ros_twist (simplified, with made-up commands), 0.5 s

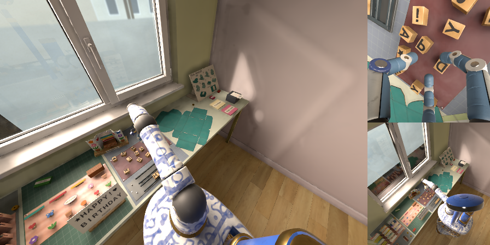R 570 -127 821, -44 4 -90, 89 -11 -44, 43, tips 0 -29 147, 26 15 146, -26 15 146. Base. Head -46 44. Camera -2 92 1537, 50 -52 -69, -72 -69 0

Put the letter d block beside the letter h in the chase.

twist: {linear: {x: 0.010, y: -0.005, z: -0.009}, angular: {x: 0.00, y: 0.01, z: 0.04}}
gripper: {position: 0.043}
thumb: {thumb_x: 0.000, thumb_y: 0.000, thumb_z: 0.000}
index: {index_x: 0.000, index_y: 0.000, index_z: 0.000}
middle: {middle_x: 0.000, middle_y: 0.000, middle_z: 0.000}
cmd_vel: {linear: {x: 0.000, y: 0.000}, angular: {z: 0.000}}
head: {pan: 0.00, tilt: 0.00}
